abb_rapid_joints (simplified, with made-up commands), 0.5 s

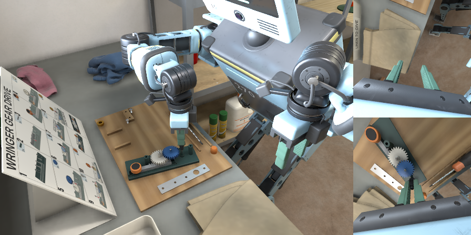R joints 131 11 -83 100 98 -97 -53, 444 16 893, 0 0 -100, -60 -80 1, 10. L joints 148 66 -73 123 121 -115 -25, 364 311 1027, 0 0 -100, -100 0 0, 48. Torso joints 282. Base. Camera 766 516 1466, -41 -66 -64, -83 56 -4
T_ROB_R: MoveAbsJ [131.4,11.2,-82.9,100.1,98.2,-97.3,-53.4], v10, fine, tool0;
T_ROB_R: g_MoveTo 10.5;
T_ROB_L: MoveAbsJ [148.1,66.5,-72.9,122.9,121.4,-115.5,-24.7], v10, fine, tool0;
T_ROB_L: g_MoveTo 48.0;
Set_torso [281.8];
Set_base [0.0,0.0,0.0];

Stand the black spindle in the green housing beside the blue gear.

T_ROB_R: MoveAbsJ [130.6,11.3,-83.4,100.4,97.3,-96.8,-53.4], v20, fine, tool0;
T_ROB_R: g_MoveTo 0.2;
Set_base [-0.1,0.2,0.0];
